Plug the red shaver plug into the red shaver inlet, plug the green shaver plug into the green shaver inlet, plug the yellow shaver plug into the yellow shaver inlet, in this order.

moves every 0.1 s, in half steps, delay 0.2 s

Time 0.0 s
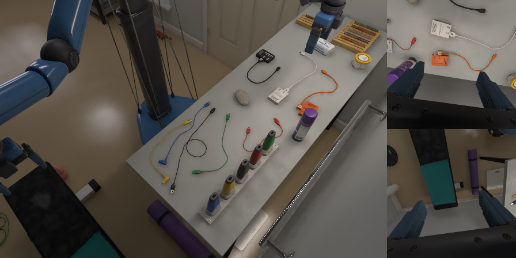C556 R380657318500600500569500572094e401618392 L605655441500600500569500572094e550622493

hold
R500502500 L500502500
R500512500e500512500 L500512500e500512500
R500524500e500526500 L500524500e500526500
R500534500e500538500 L500534500e500538500
R500542500e500544500 L500542500e500542500
R500552500e501546503 L500552500e499546502
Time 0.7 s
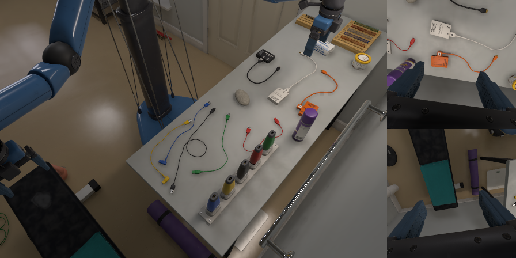C556 R380663318500600500569500572094e401623392 L604661441500600500569500572094e550627493

R500550500e501544503 L500550500e499544502
R499544502e500542500 L499542502e499542502
R499538502e500540500 L499538502e500540500
R500538500e500540500 L499540502e500540500
R500540500e500540500 L500540500e500540500
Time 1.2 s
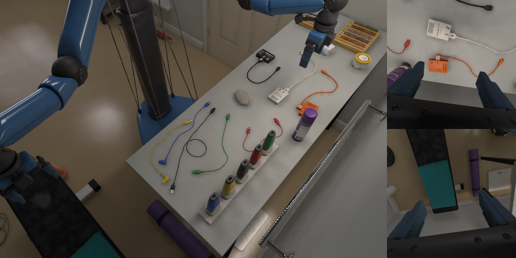C556 R380677318500600500569500572094e401635393 L605675441500600500569500572094e549639494

R500540500e500542500 L500540500e500540500
R500540500e500542500 L500540500e500542500
R500540500e500542500 L500542500e500542500
R499540502e500542500 L499540502e500542500
R499540502e500542500 L499538502e500540500
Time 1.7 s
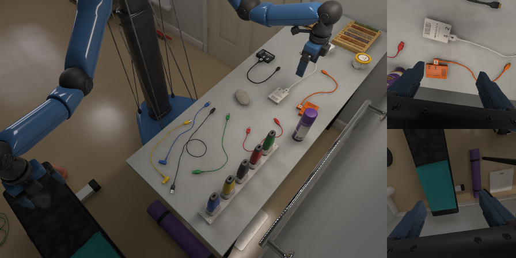C556 R380688317500600500569500572094e401647393 L605686441500600500569500572094e549651494

R500538500e500540500 L500538500e500540500
R500538500e500540500 L500538500e500540500
R502534501e500540500 L500534500e501538498
R502524501e501534498 L500524500e503534499
R500512500 L500512500
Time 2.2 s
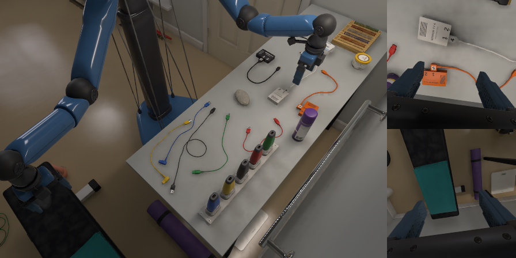C556 R380698318500600500569500572094e401658393 L604696441500600500569500572094e549662494

hold
hold
R499500502 L499500502
hold
L500500500500500500460
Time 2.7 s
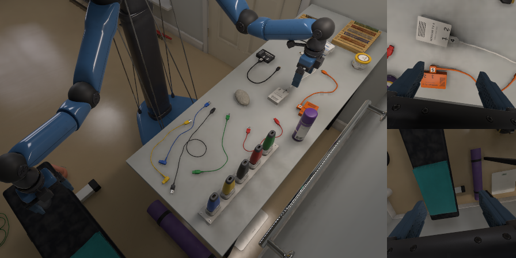C556 R380700318500600500569500572094e401660392 L604698441500600500569500572094e550664493

L492504489500502500460
L480510474498506499460
L467514454498514499500
L455518439498520499500
L451518430496522498460
L448520426496526498470
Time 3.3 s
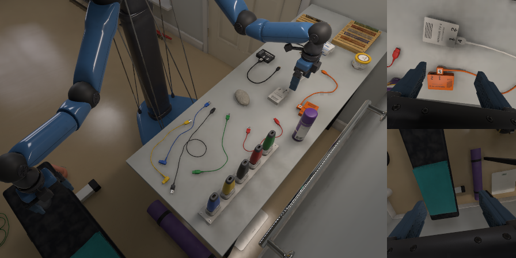C556 R380700318500600500569500572094e401660392 L598701431501600499576500565066e546664489

L447520428496528498500
L449522429495530497500
L453526433495530497500
L458532442496528498500
L468534457496520498500
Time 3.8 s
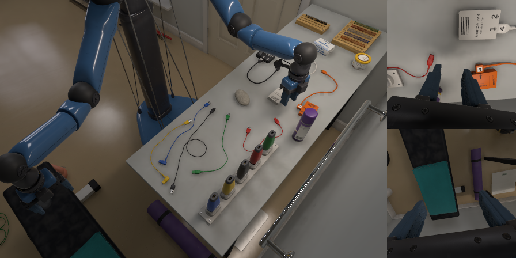C556 R380700317500600500569500572094e401660392 L584707411502600495591500542036e539659480

L482534473496512498500
L493526487498506499500
L497510496
hold
hold
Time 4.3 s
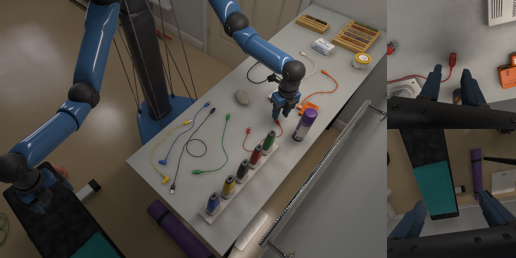C556 R380700317500600500569500572094e401660392 L579715404502600494595500532036e536656477

L501516498500498500492
L504532497500496500500
L504538497500494500500
L503538499498494499500
L502530501
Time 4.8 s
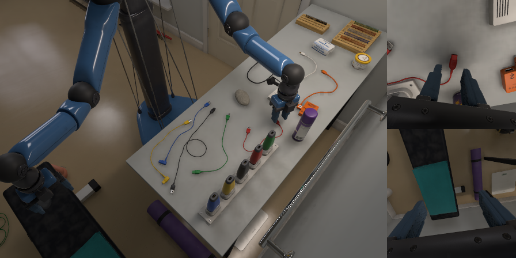C556 R380700317500600500569500572094e401660392 L579719404502600494594500534028e537654476

L500522500
L500510500
hold
hold
L500504500502500501472
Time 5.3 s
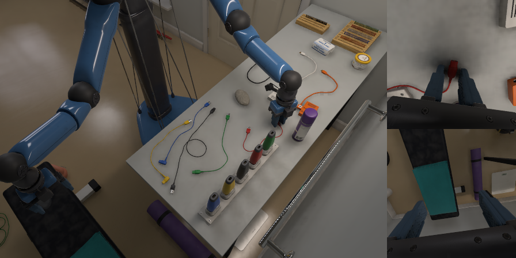C556 R380700318500600500569500572094e401660392 L579725404503600493593500536027e537654476

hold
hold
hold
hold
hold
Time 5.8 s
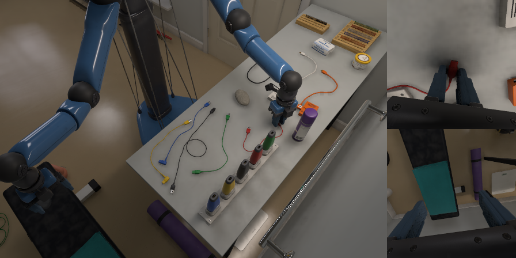C556 R380700318500600500569500572094e401660392 L579725404503600494593500536014e537652475

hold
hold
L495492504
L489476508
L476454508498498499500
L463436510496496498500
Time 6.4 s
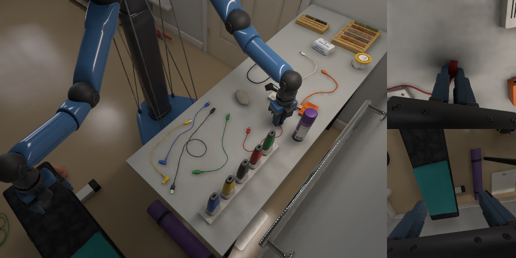C556 R380700317500600500569500572094e401660392 L579724404503600494593500536014e536657477

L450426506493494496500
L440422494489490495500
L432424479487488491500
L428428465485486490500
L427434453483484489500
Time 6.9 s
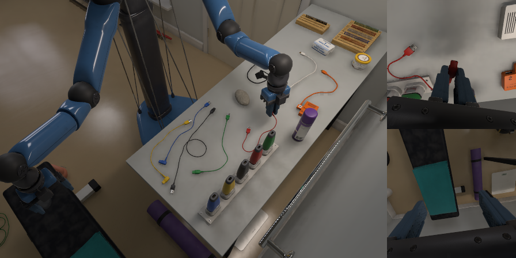C556 R380700318500600500569500572094e401660392 L564703403509598485590498543014e526669481

L429442445481482488500
L434448437478480486500
L438452428479480485500
L448456417477480484500
L463462407476480485500
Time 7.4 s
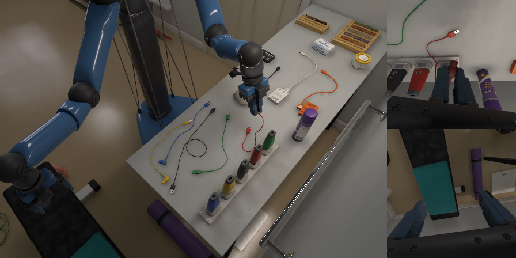C556 R380700317500600500569500572094e401660392 L547689389523593472582497557014e513667475

L487472403478482486500
L514478404480484487500
L529486423483488489500
L533492449489494495500
L524498474495498497500
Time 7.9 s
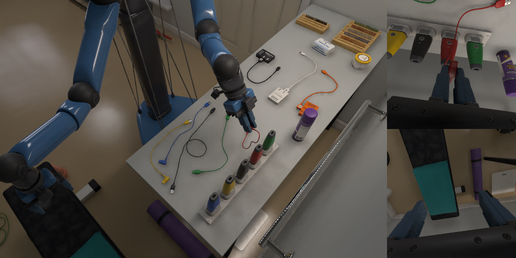C556 R380700317500600500569500572094e401660392 L542680364541582460570499571014e507650463

L513498493
hold
hold
hold
hold
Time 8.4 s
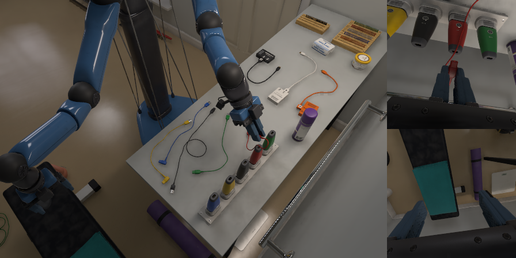C556 R380700318500600500569500572094e401660392 L546679359544580458569500573014e508645461

hold
hold
hold
hold
hold
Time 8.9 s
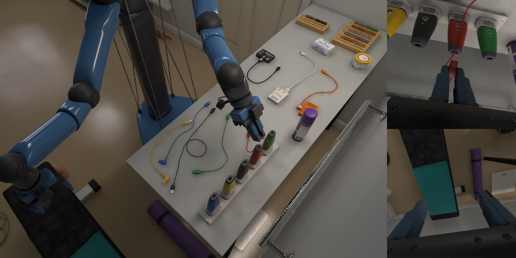C556 R380700317500600500569500572094e401660392 L546680359544580458569500573014e508645461

hold
hold
hold
L504500497496500495500
L507500495489500490500
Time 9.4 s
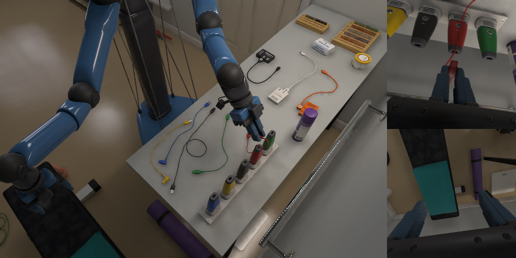C556 R380700317500600500569500572094e401660392 L546680359544580458569500573014e508645461

L507500495485500486500
L507498495482500482500
L506500497480500478500
L506500497477500475500
L504500497475500474500
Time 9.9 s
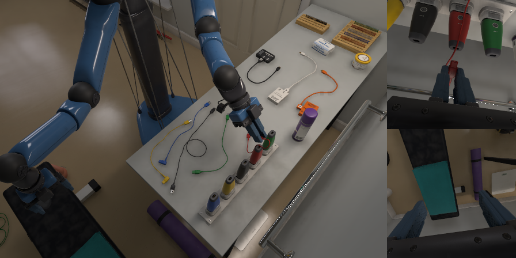C556 R380700317500600500569500572094e401660392 L548680357553568449569501573014e506656466

L503500499474498473500
L502502501474498473500
L502502501475500474500
L500502500475500474500
L499504502475500474500
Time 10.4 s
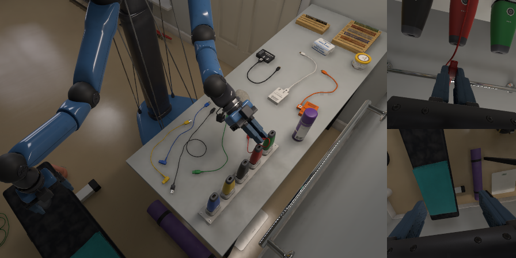C556 R380700317500600500569500572094e401660392 L549680357567539437568501573014e502668473

L499506502477500475500
L499506502479500476500
L499506502481500479500
L499508502484500483500
L499506502487500486500
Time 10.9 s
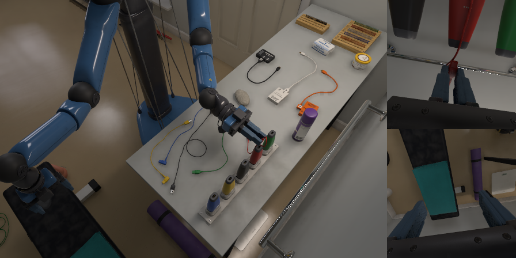C556 R380700317500600500569500572094e401660392 L549682357573508432569500573014e500672477

L499506502489500490500
L501510503495500493500
L502512501497500496500
hold
L500500500
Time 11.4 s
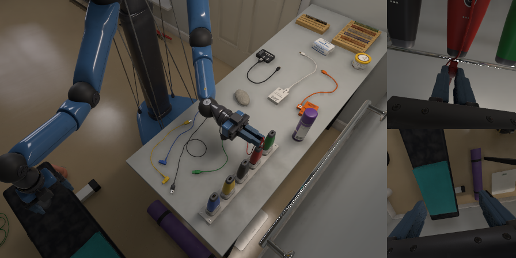C556 R380700317500600500569500572094e401660392 L549685357572494431569500573014e501671475

hold
hold
hold
hold
hold
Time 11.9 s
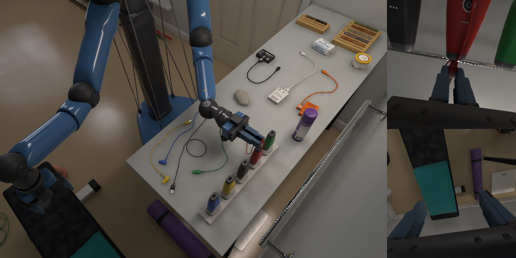C556 R380700317500600500569500572094e401660392 L549685357573494431569500573014e500670475

hold
L500504500
L500508500
L502508501
L502512501
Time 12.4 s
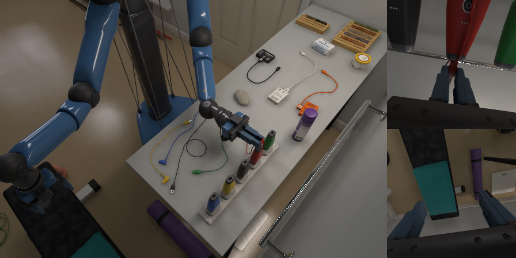C556 R380700317500600500569500572094e401660392 L549686357573494431569500573014e501670474

L502516501502500501500
L502520501504500502500
hold
hold
R503500499
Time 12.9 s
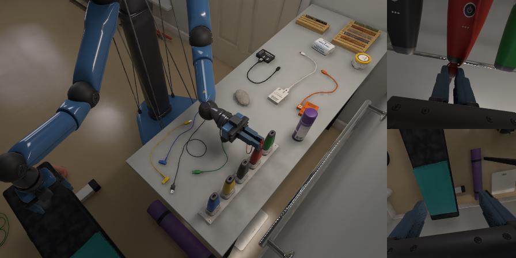C556 R380700318500600500569500572094e401660392 L548686357572492431569500572014e501668473

hold
hold
L504514502
L503512504
L503510504
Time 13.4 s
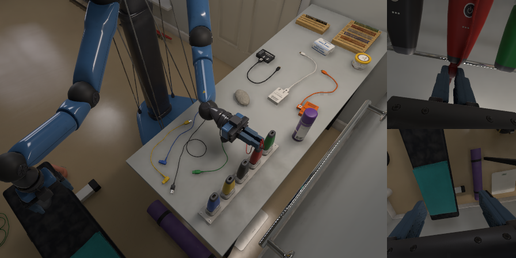C556 R380700318500600500569500572094e401661392 L548686357572492431569500572014e501669474

L500512504
L499512506
L499512506
L501516503
L504520502
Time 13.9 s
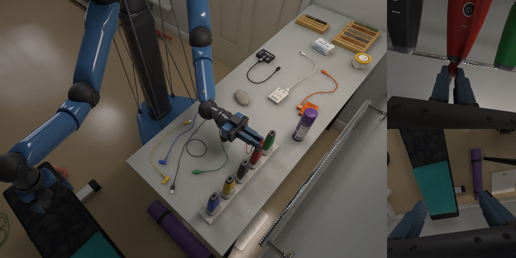C556 R380700318500600500569500572094e401660392 L548686357572493431569500572014e500670475

hold
hold
L503520504
L503518504
L501514503
L502512501
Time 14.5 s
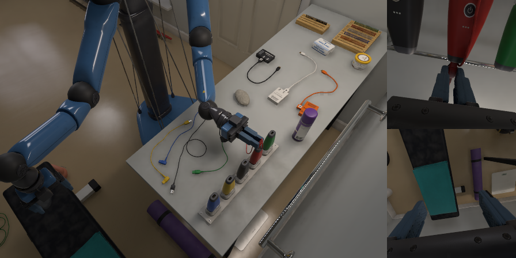C556 R380700318500600500569500572094e401660392 L548686357572492431569500572014e500669474

L504514502
L504516502
L504518502504500502500
hold
hold
